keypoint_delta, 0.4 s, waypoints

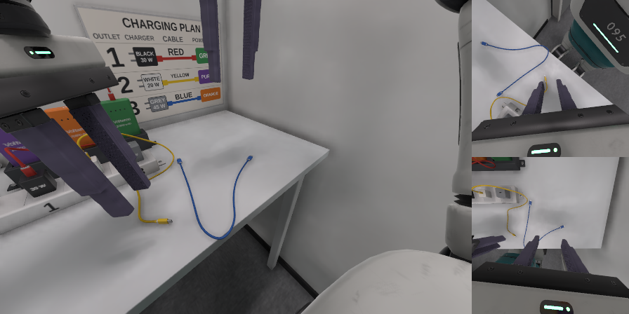R -6 33 319, 0 100 -1, 85 1 53, 58. L -139 155 144, 22 97 -1, -3 0 -100, 33. Base. Head -32 34. Camera 250, 0 56 83, 100 0 0

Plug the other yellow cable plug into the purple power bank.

R499499498500501501500501501 L500499499500500500500500500 B516500478
